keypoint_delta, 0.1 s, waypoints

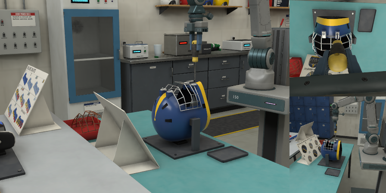R 238 115 1563, 0 100 0, 61 0 -79, 31. Base. Camera 1331, 0 22 98, 100 1 0

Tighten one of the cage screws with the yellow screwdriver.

R501497499495500481505500520
